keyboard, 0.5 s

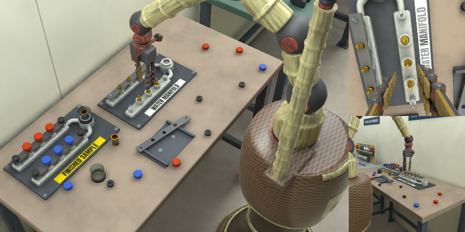R -118 1295 1307, -1 100 0, 75 1 -66, 40. Base. Camera 2297, 0 76 66, 100 0 0

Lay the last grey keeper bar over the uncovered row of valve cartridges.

> d59 f17 s96 e5
